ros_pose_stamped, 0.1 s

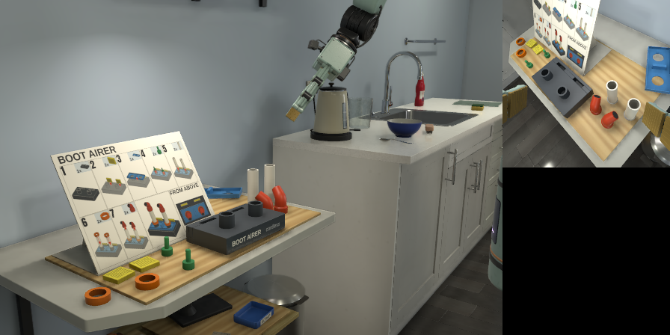R 701 101 313, 41 49 -77, 48 -83 -27, 176. Base. Camera 104 1467 518, 46 -86 -24, -88 -47 0
pose: {position: {x: 0.7014, y: 0.1013, z: 0.3128}, orientation: {x: -0.919, y: -0.201, z: -0.268, w: 0.206}}
gripper: {position: 0.1759}
base: {forward: 0.0000, left: 0.0000, turn_left: 0.000}

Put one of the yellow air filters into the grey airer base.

pose: {position: {x: 0.7003, y: 0.1019, z: 0.3137}, orientation: {x: -0.919, y: -0.201, z: -0.269, w: 0.205}}
gripper: {position: 0.1760}
base: {forward: 0.0089, left: 0.0540, turn_left: 0.104}
